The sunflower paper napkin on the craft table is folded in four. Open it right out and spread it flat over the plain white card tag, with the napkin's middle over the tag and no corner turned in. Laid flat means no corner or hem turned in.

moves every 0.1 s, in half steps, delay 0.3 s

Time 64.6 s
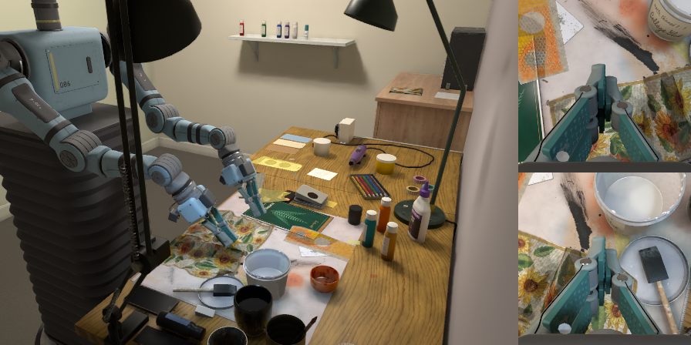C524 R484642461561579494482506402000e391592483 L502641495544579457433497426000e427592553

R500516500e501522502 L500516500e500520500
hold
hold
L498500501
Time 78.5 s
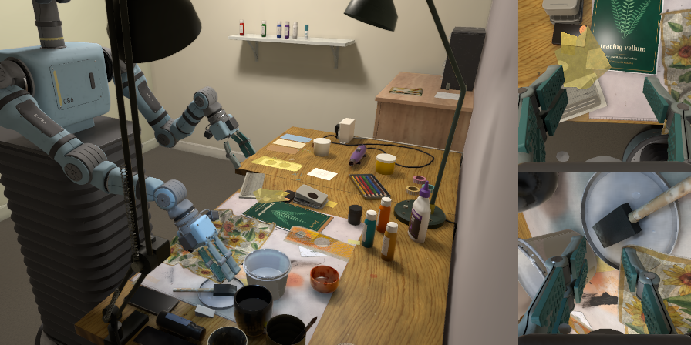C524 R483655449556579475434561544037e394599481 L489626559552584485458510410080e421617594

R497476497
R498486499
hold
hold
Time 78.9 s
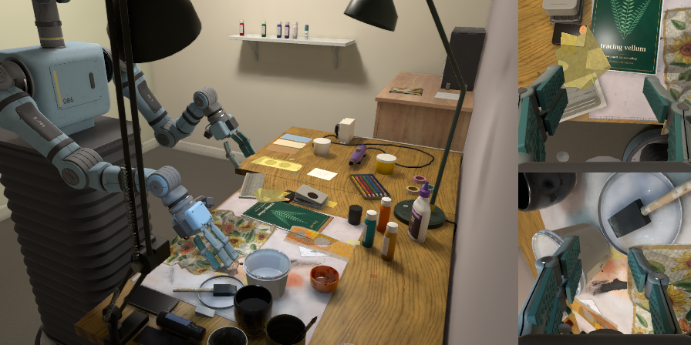C524 R481646448557579477434561545050e391602482 L489626559552584485458510410080e421617594

hold
hold
hold
hold
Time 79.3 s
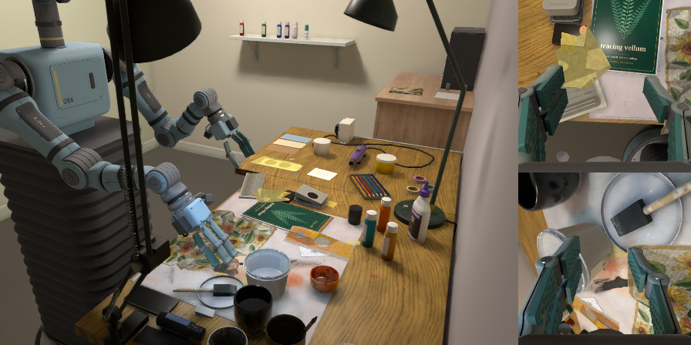C524 R480644448557579477434561545050e391603482 L489626559552584485458510410080e421617594

R494484493
R484466488500498500503
R470452483499496502500
R459448480495492504508
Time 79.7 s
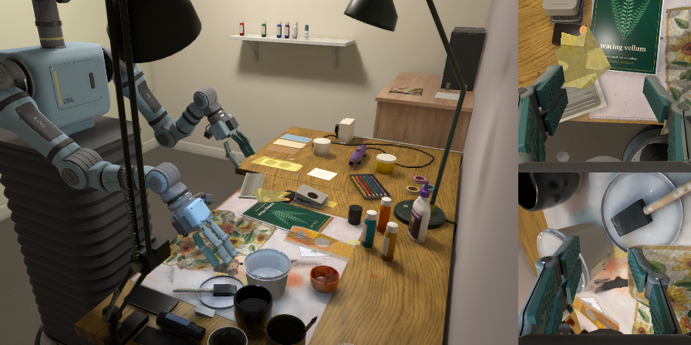C524 R480644448557579477434561545050e391603482 L489626559552584485458510410080e421617594

R452460484490484507500
R447474488485476513506
R445482488481474516500
R443484489480474516506
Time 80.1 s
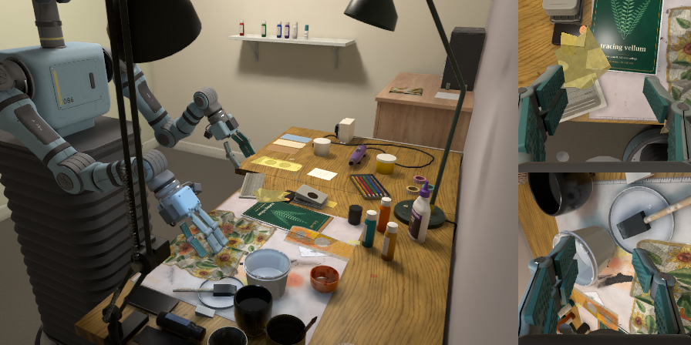C524 R473634444557579478432561540058e388605480 L489626559552584485458510410080e421617594

R443484489481474516500
R443486491481474516506
R443484491481474516500
R445484490483474515503
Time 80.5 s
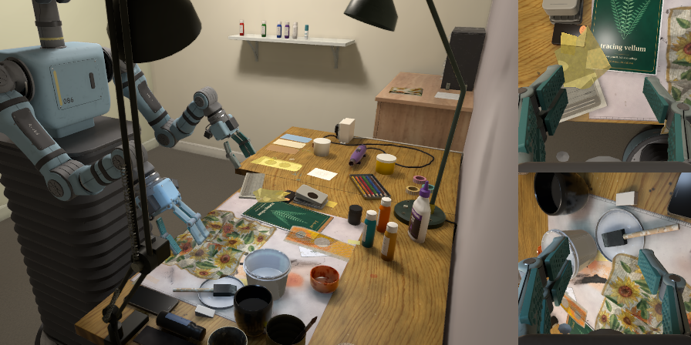C524 R461630442554581477420558517070e382610479 L489626559552584485458510410080e421617594

R454488492487478512500
R467492495490486509500
R484496496493494506500
hold
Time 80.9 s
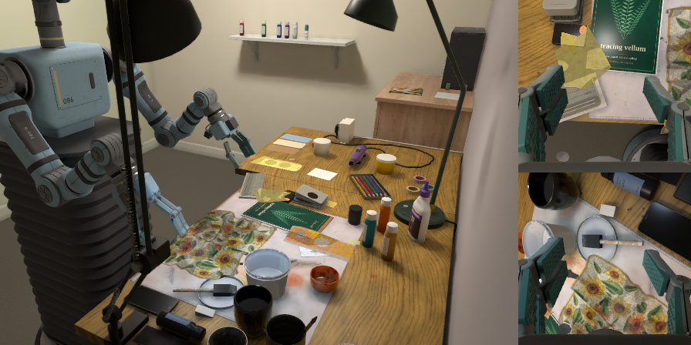C524 R449626440551583476414551493080e377613476 L489626559552584485458510410080e421617594

hold
R500500500501500502500 L501504489500502500496
R498500501 L503510474499508498485
L509520450501516496500
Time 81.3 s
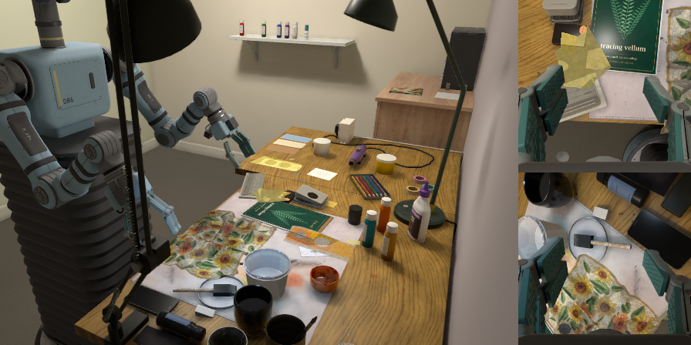C524 R446625440549583475413548488080e375614475 L489626559552584485458510410080e421617594

L512530430503524495482
L512534418503528495500
L513536413500530494483
L515536411500532494500
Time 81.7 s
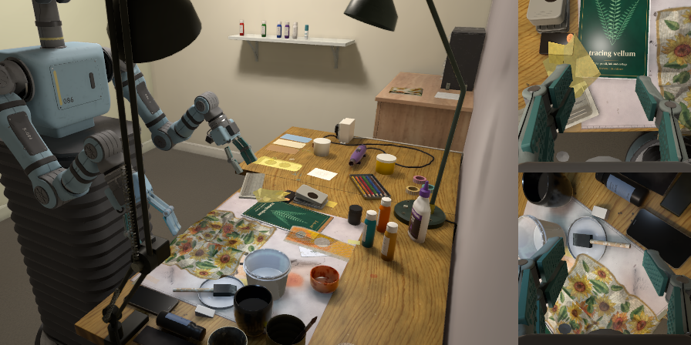C524 R446625440549584475413547488080e375614475 L491630551552583481451511414063e420618588

L515538411500532494483
L513536411500532494500
L512538409500532492483
L513536411500530492500
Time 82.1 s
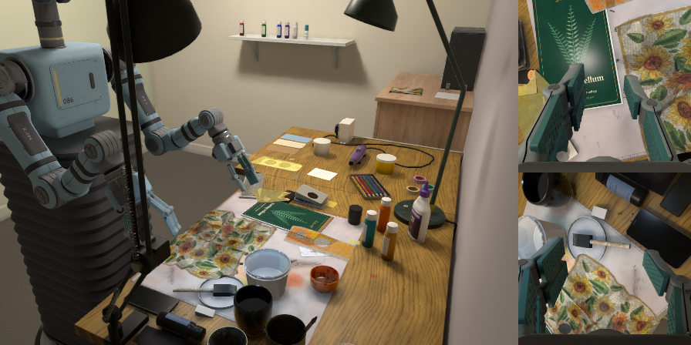C524 R446625440549584475413547488080e376614475 L494638533549582471433515427038e417618575

L515536411500532494486
L513536413498532494500
L512536418498530494492
L509536437498522494500
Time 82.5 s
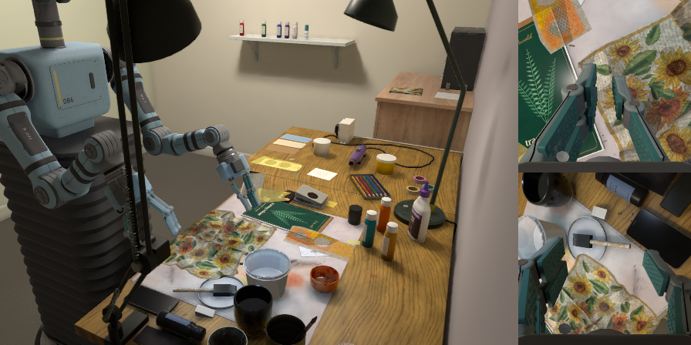C524 R446625440549584475413547488080e376614475 L497647513545580461419519445014e419614564

L504534463499512496500
L502534485499506496500
L501530498
L502526506
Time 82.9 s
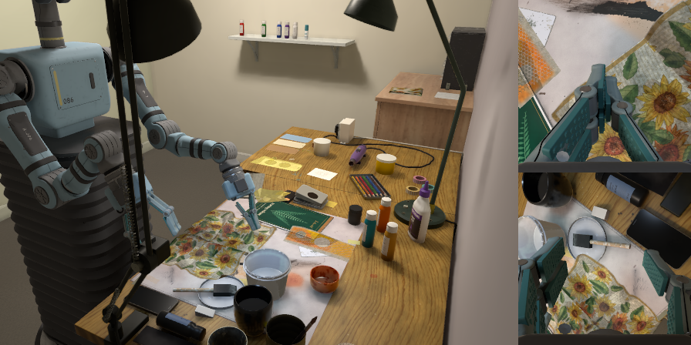C524 R446625440549584475413547488080e375614475 L500655498539579453411521461000e426605557

L503518512
L506510513
L507506517
L509506518
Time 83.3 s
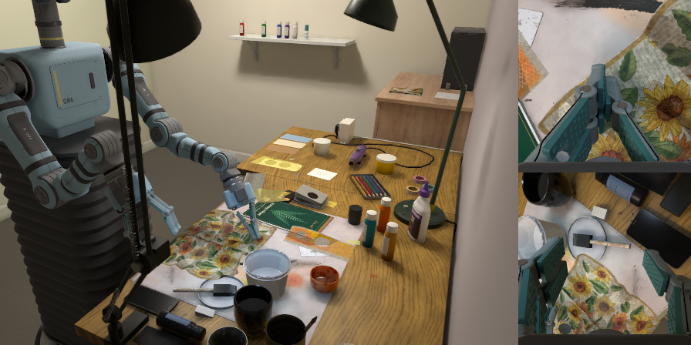C524 R446625440549584475413547488080e375614475 L500661497539579452410522462000e428603556

L509504518501500502500
L505496517
L499486517
L492466523
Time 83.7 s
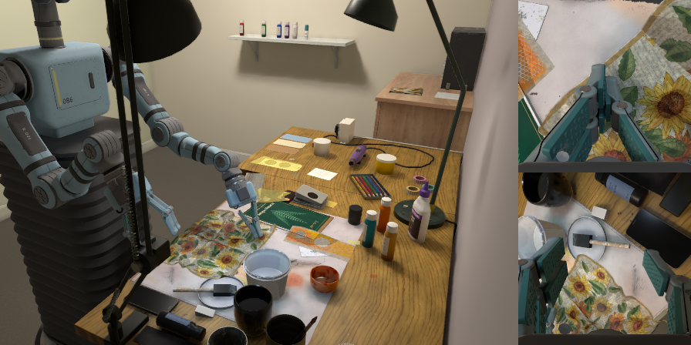C524 R446625440549584476413547488080e375614475 L502661500540578452410522462000e429604558

L489454528
L490460525
L495472518
L498486509
